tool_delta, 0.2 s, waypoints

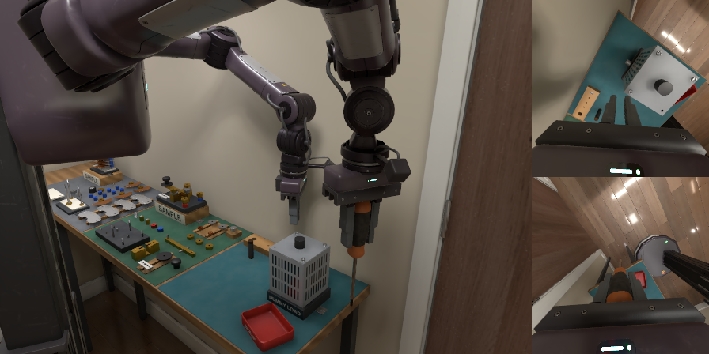R 143 313 548, 0 100 0, -94 0 -34, 29. L 68 457 900, 2 100 1, -26 2 -97, 14. Base. Camera 647, 0 36 93, 100 1 0

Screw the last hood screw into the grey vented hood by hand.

R500500500500500500471 L495492508501501450500 B500500500
